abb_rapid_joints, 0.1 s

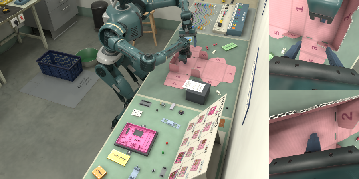R joints 81 24 -88 93 89 -69 67, 467 8 15, 1 36 -93, 0 93 36, 0. L joints 91 39 -86 110 83 -82 162, 464 103 89, 21 -14 -97, -98 -3 -21, 78. Torso joints 286. Base. Camera 791 -1419 1082, -34 66 -67, 91 40 -6
T_ROB_R: MoveAbsJ [81.0,24.2,-87.7,92.8,89.2,-69.3,67.1], vmax, fine, tool0;
T_ROB_R: g_MoveTo 0.0;
T_ROB_L: MoveAbsJ [91.0,39.1,-86.1,109.6,83.4,-82.1,161.6], vmax, fine, tool0;
T_ROB_L: g_MoveTo 77.8;
Set_torso [285.5];
Set_base [0.0,0.0,0.0];

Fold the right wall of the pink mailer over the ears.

T_ROB_R: MoveAbsJ [79.7,23.5,-88.7,91.5,88.5,-68.7,66.4], vmax, fine, tool0;
T_ROB_L: MoveAbsJ [91.9,39.0,-85.2,109.2,86.2,-84.1,160.9], vmax, fine, tool0;
T_ROB_L: g_MoveTo 77.9;
Set_torso [284.2];
Set_base [0.1,0.1,0.0];
